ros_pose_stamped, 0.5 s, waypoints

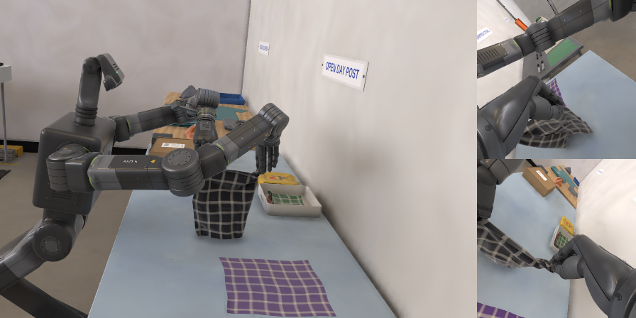R 603 -68 264, 9 8 -99, 3 100 9, 0, tips 12 42 124, 22 51 126, 4 49 125, -13 47 122, -27 49 110. L 403 -67 266, 0 -8 -100, 0 100 -8, 0, tips 15 -41 125, 21 -52 126, 4 -49 126, -13 -47 121, -28 -49 109. Base. Camera 358 -1380 674, 12 95 -28, 99 -10 10
right_pose: {position: {x: 0.6026, y: -0.0681, z: 0.2644}, orientation: {x: 0.019, y: 0.998, z: 0.042, w: 0.044}}
right_gripper: {position: 0.0000}
right_thumb: {thumb_x: 0.0118, thumb_y: 0.0425, thumb_z: 0.1243}
right_index: {index_x: 0.0218, index_y: 0.0510, index_z: 0.1259}
right_middle: {middle_x: 0.0041, middle_y: 0.0494, middle_z: 0.1252}
right_ring: {ring_x: -0.0127, ring_y: 0.0470, ring_z: 0.1220}
right_little: {little_x: -0.0273, little_y: 0.0493, little_z: 0.1096}
left_pose: {position: {x: 0.4034, y: -0.0674, z: 0.2664}, orientation: {x: -0.001, y: -0.999, z: 0.040, w: 0.002}}
left_gripper: {position: 0.0000}
left_thumb: {thumb_x: 0.0149, thumb_y: -0.0410, thumb_z: 0.1250}
left_index: {index_x: 0.0206, index_y: -0.0519, index_z: 0.1261}
left_middle: {middle_x: 0.0038, middle_y: -0.0492, middle_z: 0.1257}
left_ring: {ring_x: -0.0130, ring_y: -0.0469, ring_z: 0.1212}
left_little: {little_x: -0.0276, little_y: -0.0490, little_z: 0.1093}
base: {forward: 0.0000, left: 0.0000, turn_left: 0.000}

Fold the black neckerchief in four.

right_pose: {position: {x: 0.6007, y: -0.0772, z: 0.2919}, orientation: {x: 0.019, y: 0.997, z: 0.050, w: 0.053}}
right_thumb: {thumb_x: 0.0168, thumb_y: 0.0588, thumb_z: 0.1183}
right_index: {index_x: 0.0201, index_y: 0.0399, index_z: 0.1212}
right_middle: {middle_x: 0.0045, middle_y: 0.0448, middle_z: 0.1229}
right_ring: {ring_x: -0.0127, ring_y: 0.0469, ring_z: 0.1220}
right_little: {little_x: -0.0272, little_y: 0.0492, little_z: 0.1096}
left_pose: {position: {x: 0.4025, y: -0.0766, z: 0.2921}, orientation: {x: 0.000, y: -0.999, z: 0.053, w: -0.002}}
left_thumb: {thumb_x: 0.0170, thumb_y: -0.0591, thumb_z: 0.1183}
left_index: {index_x: 0.0197, index_y: -0.0402, index_z: 0.1221}
left_middle: {middle_x: 0.0044, middle_y: -0.0451, middle_z: 0.1235}
left_ring: {ring_x: -0.0130, ring_y: -0.0468, ring_z: 0.1212}
left_little: {little_x: -0.0280, little_y: -0.0495, little_z: 0.1092}
